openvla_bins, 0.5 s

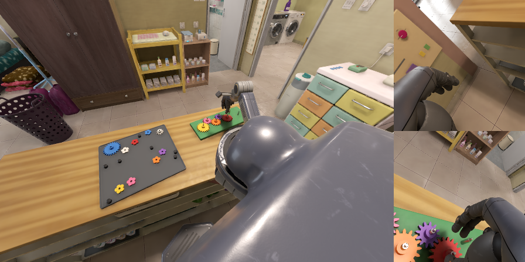R 178 -135 817, 0 67 75, -13 -74 66, 33, tips 15 23 124, 24 71 126, 7 71 125, -10 40 66, -21 39 59. L -495 512 272, 0 67 74, 98 13 -12, 96, tips 15 12 123, 21 -106 124, 4 -106 125, -13 -107 122, -28 -104 102. Base. Head -50 48. Camera 1420, 0 -67 -74

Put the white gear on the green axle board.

38 143 108 127 113 110 88 128 128 128 128 128 128 128 128 128 128 128 128 128 128 128 128 128 128 128 128 128 255 128 128 128 128 128 128 128 128 128 128 128 128 128 128 128 128 128 128 128 128
